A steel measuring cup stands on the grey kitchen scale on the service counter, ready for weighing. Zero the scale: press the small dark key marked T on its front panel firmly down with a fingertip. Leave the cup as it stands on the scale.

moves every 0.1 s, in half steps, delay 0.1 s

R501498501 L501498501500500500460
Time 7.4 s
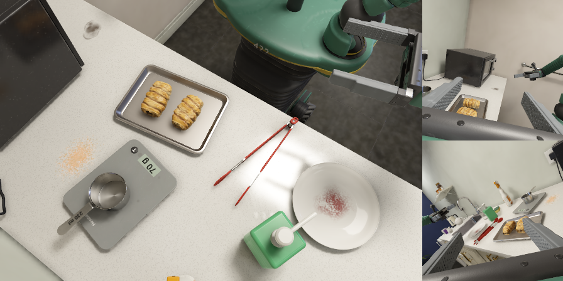C567 R467621430526507404410537479110e512571480 L558598335408507538538503592110e635577384

L489502501500496497460
L467508497500492492460
L442518496501486487460
L422530494502482480460
L410542492502478477460
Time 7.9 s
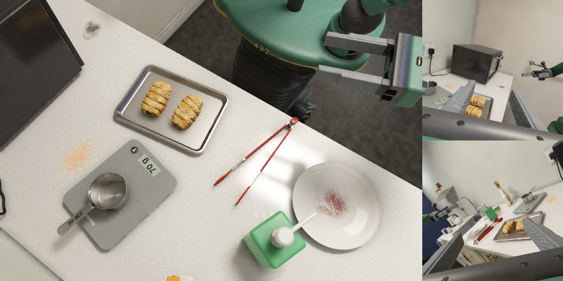C567 R468621429525507404410537479110e512571480 L549601334406513531532499595057e630575387

L403550491501474474460
L402556492500472473464
L403560494500472473500
L406562491501470472500
L409566491501470472500
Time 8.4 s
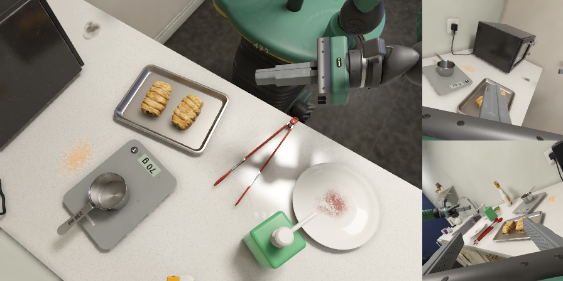C567 R467621430525507404410538479110e512571480 L523616332407536510508493599000e611570395

L412568490502472474500
L414566487502472474500
L421562486502474474500
L426556487499476477500
L429552487499476480500
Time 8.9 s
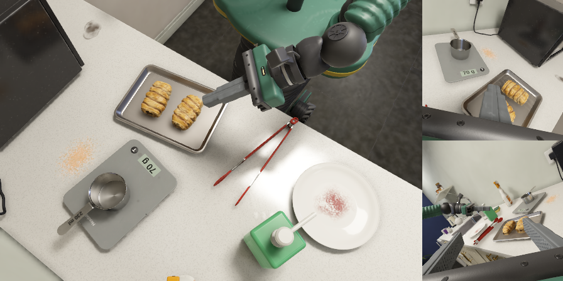C567 R467621430525507404410537479110e512571480 L500635329418557491483492598000e609571389

L433548488499476480500
L436546488499478480500
L434544486499478480500
L434546484499478480500
L441542482500480482500
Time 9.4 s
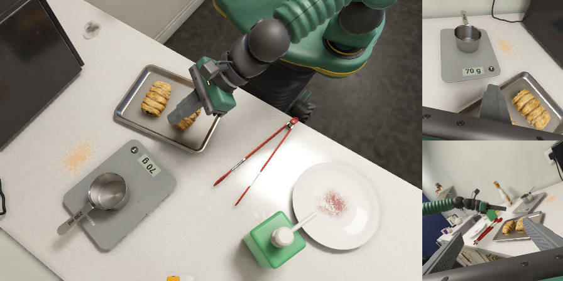C567 R467621430525507404410538479110e512571480 L481649326433571477464496593000e592575381

L454534483499484486500
L471520487498488490500
L490506493
hold
hold
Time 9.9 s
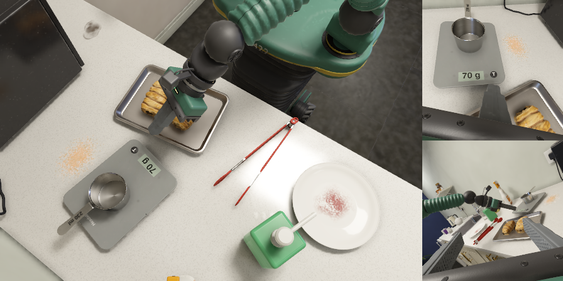C567 R467621430525507404410538479110e512571480 L472655323443577471454500589000e575580381

L503498500500500500500
hold
hold
L503496500
hold
L506494500
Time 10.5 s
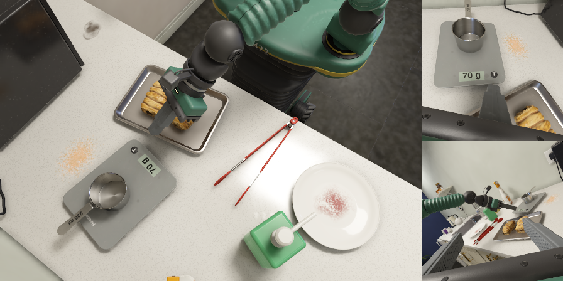C567 R467621430526507404410538479110e512571480 L472655323443577471454500589000e575580381

L506492500
L506494500
hold
hold
L499498499
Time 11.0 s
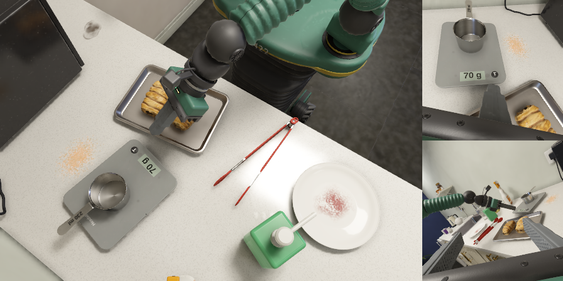C567 R467621430526507404410538479110e512571480 L472655322443577471454500589000e575580381

L484504491e477512498
L467512483e459524495
L453520477e446536489
L448524474e443544486
L453524477e447542490
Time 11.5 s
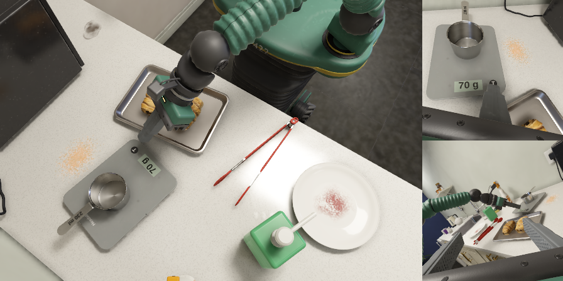C567 R467621430525507404410538479110e512571480 L464658318444577471455500589000e568585380

L465524482e457536494
L480522490e471526496
L491520495e483518498
L500520497e489510501
L503518500e492508500
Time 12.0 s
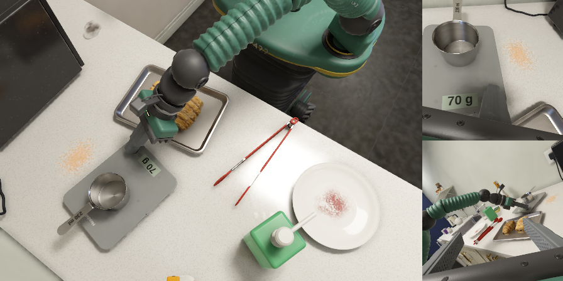C567 R467621430526507404410538479110e512571480 L456665315443577471455500589000e558593378

L503516500e493506502
L503520500e490508502
L503522500e490508502
L503520500503500497500e490508505
L503498500e492504509
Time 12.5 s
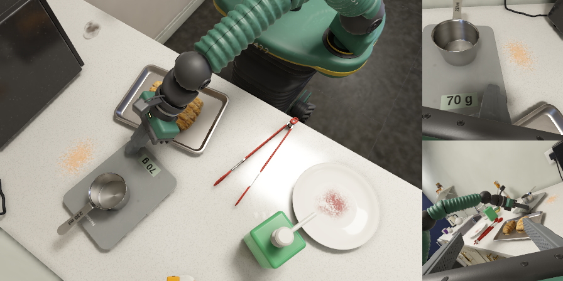C567 R468621430526507404410537479110e512571480 L456666315442576470454501589000e557594379

L503478500
L503474500
L504482501
hold
hold
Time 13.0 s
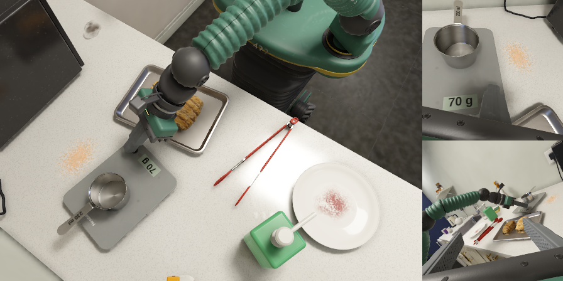C567 R467621430526507404410538479110e512571480 L456663315443577471454500589000e557593381

L503498500
hold
L509486502500500500540
L519466506500500500540
L533446511500500500540
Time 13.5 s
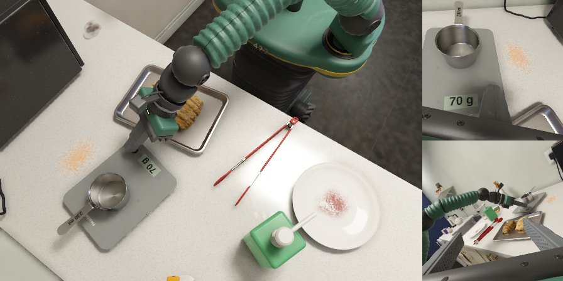C567 R467621430526507404410538479110e512571480 L457662315443577471454500589006e557593381

L546430517500500500540
L561426522500500500540
L569430525500500500540
L572436527500500500540
L575444527501500499539
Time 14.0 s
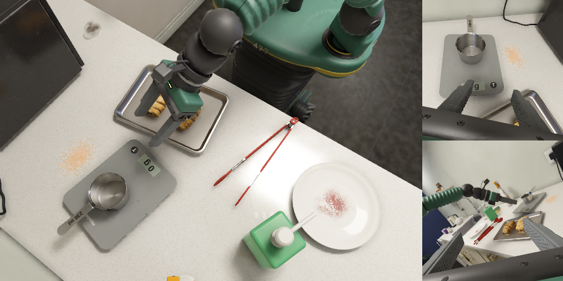C567 R467621430526507404410538479110e512571480 L471644320443576470454500589078e569581388

L568454523
L553468518
L535480512
hold
hold
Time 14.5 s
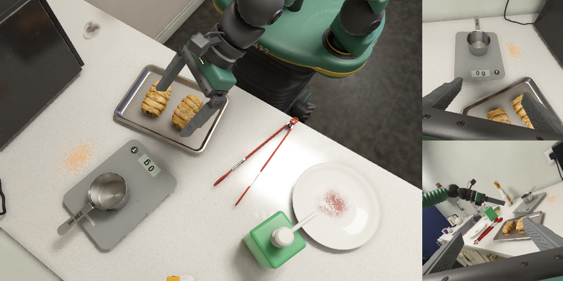C567 R467621430526507404410538479110e512571480 L485635325443577471454500589110e583573395

hold
hold
hold
hold
hold
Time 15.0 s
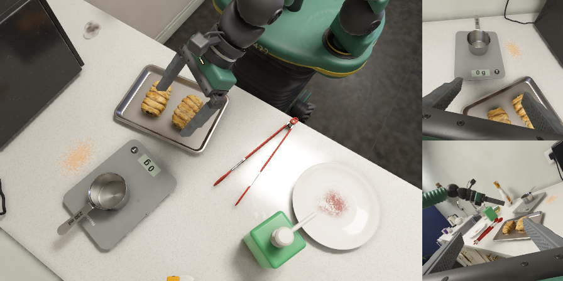C567 R467621430526507404410538479110e512571480 L484636325443577471454500589110e583573395

hold
hold
hold
hold
hold
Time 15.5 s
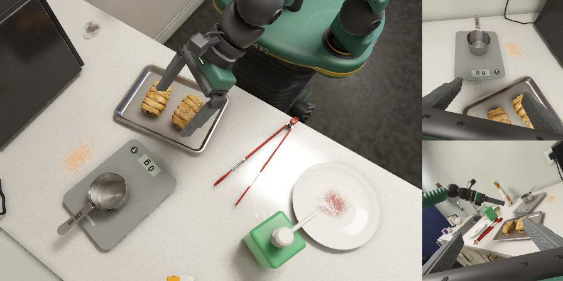C567 R467621430526507404410538479110e512571480 L484636325443577471454500589110e583573395

done
